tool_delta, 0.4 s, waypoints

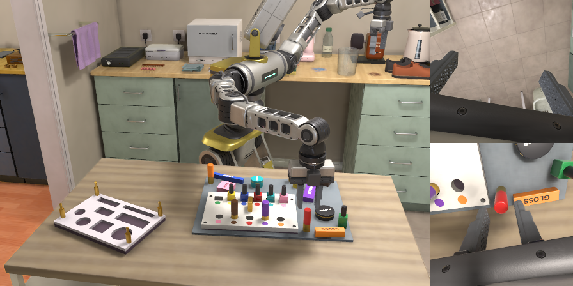R 236 641 1002, 0 100 0, 100 0 -1, 34. L 658 411 1800, 0 100 0, 61 0 79, 110. Base. Camera 738, -1 42 91, 100 2 0

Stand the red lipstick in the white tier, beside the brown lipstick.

R500500529500500500500 L500500500
